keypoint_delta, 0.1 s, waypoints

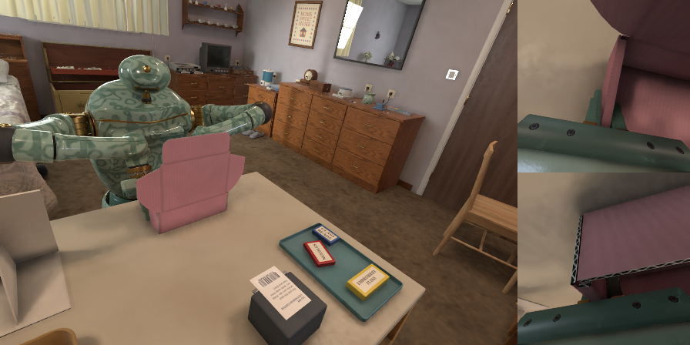R -265 528 677, 31 88 -36, 76 0 65, 10. L -88 529 825, 32 88 -35, -76 1 -65, 10. Base. Camera 550, 6 45 89, 99 -13 0

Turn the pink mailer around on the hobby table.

R502482502503498498496498492 L500484501507498500500498494 B500500500
